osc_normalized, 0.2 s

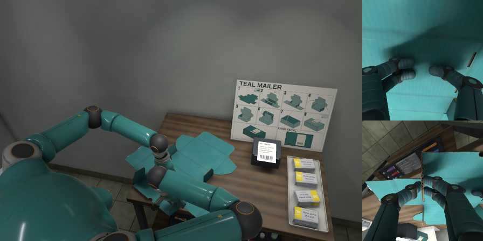R 386 -99 854, 29 -1 -96, 0 100 -1, 0, tips 0 -7 145, 12 7 147, -12 7 146. L 467 36 802, 5 -1 -100, -1 100 -1, 22, tips 0 19 129, 12 -20 130, -12 -19 130. Base. Camera -24 -545 1791, 55 52 -65, 66 -75 -6

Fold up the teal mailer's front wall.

[0.064, 0.003, 0.015, 0.006, 0.228, -0.001, 1.00, 0.000, 0.000, 0.000, 0.000, 0.000, 0.000, 0.000, 0.000, 0.000, 0.000, 0.000, 0.000, 0.000, 0.000, 0.000, 0.72, 0.000, -0.037, -0.026, 0.000, 0.040, -0.028, 0.000, 0.021, -0.011, 0.000, 0.000, 0.000]
